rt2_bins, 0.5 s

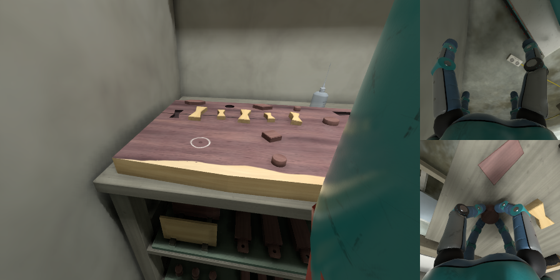R -232 -620 840, -1 0 -100, 34 -94 0, 27, tips 0 -19 123, 20 0 123, 0 21 123, -21 0 123. L 44 375 378, 0 0 -100, 0 -100 0, 126, tips 0 73 123, 73 0 123, 0 -73 123, -73 0 123. Base. Head -52 30. Camera 131 -71 1040, 53 -68 -50, -79 -61 0

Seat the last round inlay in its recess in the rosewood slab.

0 191 133 170 128 128 128 231 128 128 128 128 128 128 128 128 128 128 128 128 128 128 128 128 128 128 0 128 128 128 128 128 128 128 128 128 128 128 128 128 128 128 128 128
